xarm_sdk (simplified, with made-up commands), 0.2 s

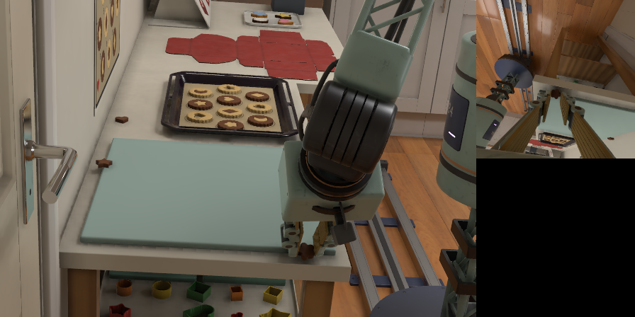R 522 599 835, 0 -63 -78, 100 6 -5, 26. Camera 685 1638 1399, -4 -92 -39, -100 2 7
arm.set_servo_cartesian([522.3, 599.4, 835.2, -176.0, 39.0, 95.9])
arm.set_gripper_position(126)

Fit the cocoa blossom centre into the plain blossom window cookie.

arm.set_servo_cartesian([523.3, 600.5, 852.2, -176.4, 37.5, 95.2])
arm.set_gripper_position(117)
